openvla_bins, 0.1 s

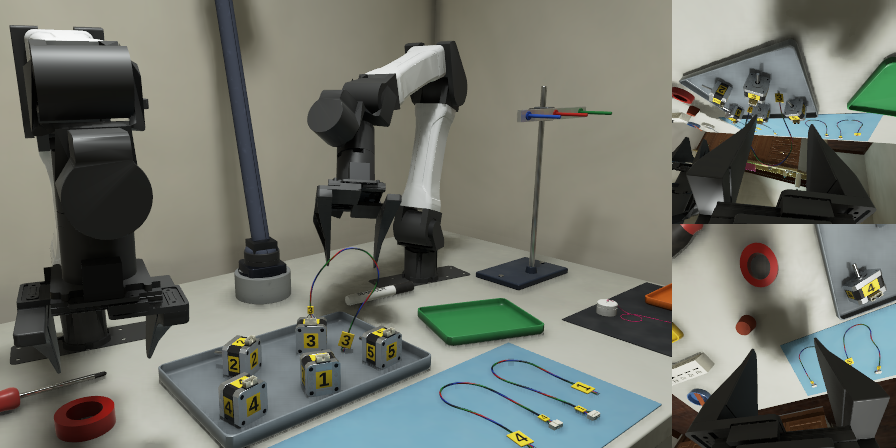R -215 119 538, -2 97 23, 91 -8 41, 75. L 23 51 854, -2 93 -36, 100 5 8, 66. Camera 366, -1 -97 -23

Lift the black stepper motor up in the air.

128 128 128 128 128 128 255 114 129 132 122 132 128 225
